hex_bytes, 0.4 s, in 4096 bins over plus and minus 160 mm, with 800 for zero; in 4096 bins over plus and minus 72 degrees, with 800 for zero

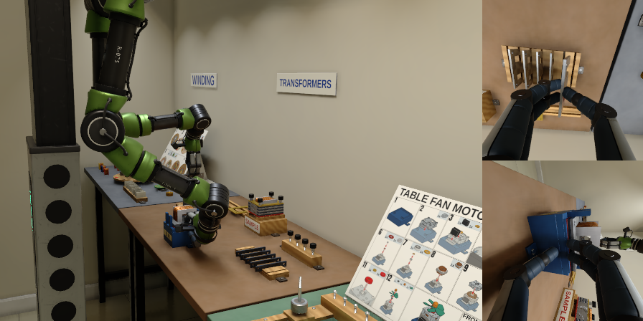R -147 461 1392, -42 30 86, -13 -95 27, 13, tips 0 -15 146, 12 15 147, -12 15 147. L -184 367 1786, 0 100 0, -44 0 90, 0, tips 0 7 143, 12 -8 146, -12 -8 146. Base. Camera 1340, 0 17 98, 100 -2 0

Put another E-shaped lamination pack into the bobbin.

7E682570381C8187ECE6080080080080080080080080080090A6D27FD995802802FFF80080D80D8008157EA80080C7F3800800800
